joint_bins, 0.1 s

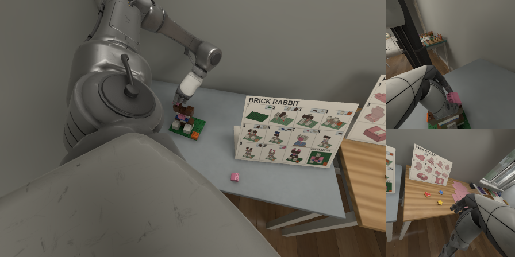R joints 23 47 -4 126 40 -100 34, 588 -381 355, 0 0 -100, 100 -2 0, 104, tips 9 -10 133, 25 112 135, 7 113 135, -11 113 131. L joints 58 82 -98 79 -71 92 41, 363 563 184, -22 35 -91, 85 52 -1, 15, tips 15 -29 134, 16 -70 135, 7 -49 68, -11 -46 60. Torso joints 829. Base. Head 55 55. Camera 97 60 766, 33 47 -82, 82 -57 0

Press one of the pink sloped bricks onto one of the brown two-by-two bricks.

128 128 128 128 128 128 128 255 128 128 128 128 128 128 128 128 128 128 128 128 127 128 128 127 128 127 127 0 128 128 128 128 128 128 128 128 128 128 128 128 128 128 128 128 128 128
